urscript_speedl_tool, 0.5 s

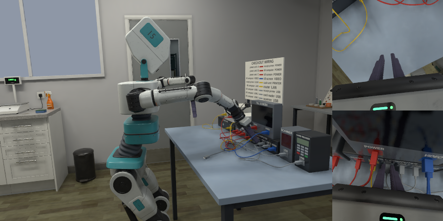R 506 400 1306, 56 82 9, 16 -1 -99, 16. L 195 300 1637, 10 99 -3, -21 0 -98, 22. Base. Camera 444, -1 15 99, 100 5 0

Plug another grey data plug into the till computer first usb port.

speedl(in_tool([0.002, 0.000, 0.000, 0.00, -0.09, 0.00]), a=5) # right
rq_move(255) # right
speedl(in_tool([0.000, 0.000, 0.000, 0.00, 0.00, 0.00]), a=5) # left
rq_move(211) # left
set_base([0.000, 0.000, 0.000])
